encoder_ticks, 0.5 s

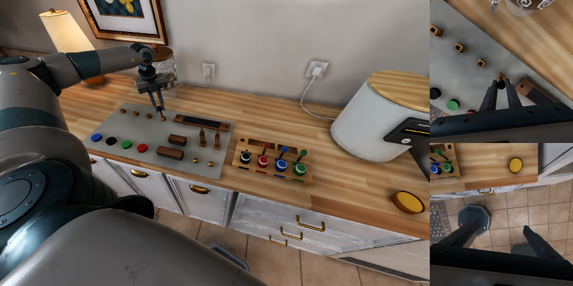R joints 157 78 -130 129 -64 103 -130, 370 -424 1227, 0 0 -100, 0 -100 0, 128. L joints 93 75 -100 87 -89 83 -109, 546 612 1001, 0 0 -100, 86 -50 0, 22. Torso joints 785. Base. Head 30 50. Camera 121 39 1506, 56 32 -77, 50 -87 0
3837,2935,570,3518,1322,3217,564,128,3104,2906,913,3036,1038,2991,808,22,785,0,0,2048,2389,2615

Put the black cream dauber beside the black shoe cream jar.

3837,2935,571,3518,1322,3218,564,128,3133,2909,933,3052,1042,3038,822,0,785,0,0,2048,2389,2615
